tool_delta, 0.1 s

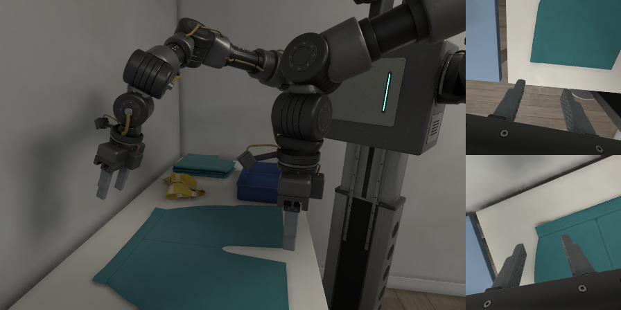R -281 266 613, -35 94 5, 26 4 96, 52. L 110 264 435, 0 100 0, 26 0 96, 52. Base. Camera 503, 1 27 96, 100 -3 0

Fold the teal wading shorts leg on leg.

R501494502500502487500 L499496502500500488500 B500500500
